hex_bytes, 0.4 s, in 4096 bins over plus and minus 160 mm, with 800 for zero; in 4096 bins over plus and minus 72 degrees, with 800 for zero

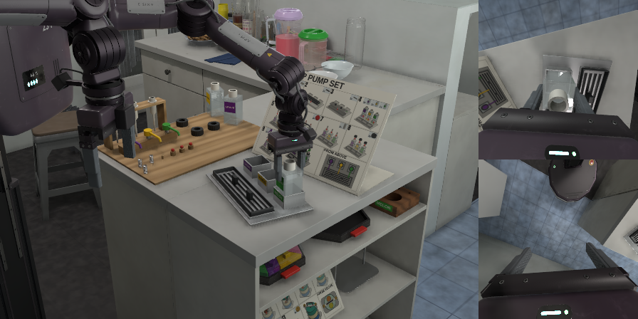R -229 434 894, 0 100 0, 31 0 95, 110. L 124 687 1348, 0 100 0, -92 0 -40, 55. Base. Camera 783, -1 43 90, 100 1 0

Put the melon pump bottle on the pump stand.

8008008008008008000008057FF7FB800800800481800800800
